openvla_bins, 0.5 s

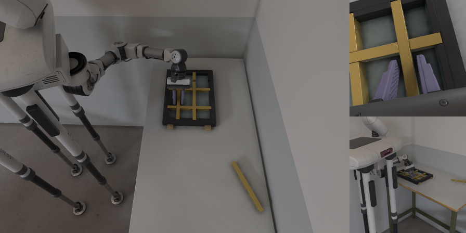R 19 -74 1152, 0 94 35, -100 -2 5, 28. Base. Camera 1789, -2 -57 -82

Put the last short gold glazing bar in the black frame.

142 124 85 128 126 125 98 128 128 128
